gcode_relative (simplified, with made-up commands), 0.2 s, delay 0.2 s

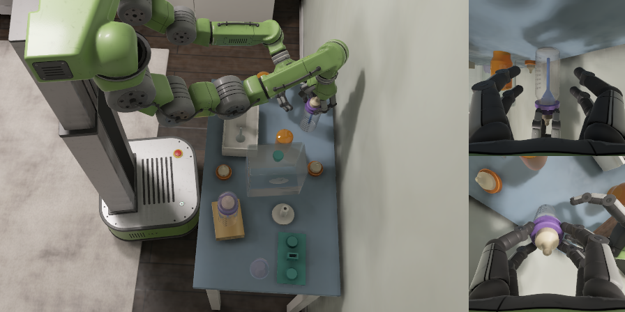R 658 -73 147, 0 1 -100, -49 87 1, 38, tips 21 -25 146, 18 29 147, -18 25 147, -18 -25 146. L 628 -18 75, 33 -83 -45, 93 38 0, 85, tips 19 51 146, 18 -50 147, -18 -50 147, -18 50 147. Base. Camera 286 -808 1407, 6 41 -91, 99 -12 1

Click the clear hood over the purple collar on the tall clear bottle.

T1 G91 G1 X0.0 Y0.0 Z0.0 A0.0 B0.0 C0.0 S22.9
T2 G91 G1 X-0.2 Y1.2 Z0.7 A0.0 B0.0 C0.0 S85.3
